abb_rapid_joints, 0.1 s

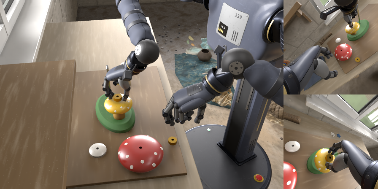R joints 101 10 -110 91 74 -98 134, 550 -50 137, 0 0 -100, 60 -80 0, 33, tips 13 22 124, 24 70 125, 6 71 125, -10 41 58, -22 40 53. L joints 65 66 -51 126 75 -75 26, 471 220 215, 0 0 -100, -86 50 0, 54, tips 15 -12 124, 23 -81 125, 6 -81 126, -10 -40 66, -21 -39 59. Torso joints 624. Base. Camera 859 674 793, -38 -67 -64, -87 50 -1
T_ROB_R: MoveAbsJ [101.4,9.5,-109.8,91.2,74.0,-97.7,133.6], vmax, fine, tool0;
T_ROB_R: g_MoveTo 33.3;
T_ROB_R: Set_thumb [13.4,22.3,123.9];
T_ROB_R: Set_index [23.6,70.5,125.2];
T_ROB_R: Set_middle [6.4,70.8,125.1];
T_ROB_R: Set_ring [-10.4,41.3,58.3];
T_ROB_R: Set_little [-21.9,40.2,52.8];
T_ROB_L: MoveAbsJ [64.7,66.1,-51.2,125.9,75.0,-74.7,25.8], vmax, fine, tool0;
T_ROB_L: g_MoveTo 54.2;
T_ROB_L: Set_thumb [15.1,-12.2,124.0];
T_ROB_L: Set_index [23.4,-81.2,125.3];
T_ROB_L: Set_middle [6.2,-81.4,125.5];
T_ROB_L: Set_ring [-9.8,-40.3,65.9];
T_ROB_L: Set_little [-21.1,-39.4,59.2];
Set_torso [624.1];
Set_base [0.0,0.0,0.0];

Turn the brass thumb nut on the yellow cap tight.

T_ROB_R: MoveAbsJ [103.3,13.0,-111.4,97.3,69.5,-90.8,125.0], vmax, fine, tool0;
T_ROB_R: g_MoveTo 33.7;
T_ROB_R: Set_thumb [14.4,22.1,124.0];
T_ROB_R: Set_index [23.5,71.4,125.2];
T_ROB_R: Set_middle [6.4,71.1,125.1];
T_ROB_R: Set_ring [-10.4,40.3,61.3];
T_ROB_R: Set_little [-22.1,40.3,54.9];
T_ROB_L: MoveAbsJ [64.8,66.0,-51.1,125.9,75.0,-74.9,25.9], vmax, fine, tool0;
T_ROB_L: g_MoveTo 54.7;
T_ROB_L: Set_thumb [14.8,-11.9,124.0];
T_ROB_L: Set_index [23.4,-81.7,125.3];
T_ROB_L: Set_middle [5.6,-82.1,125.5];
T_ROB_L: Set_ring [-9.9,-40.5,65.2];
T_ROB_L: Set_little [-21.5,-39.4,58.6];
Set_torso [623.2];
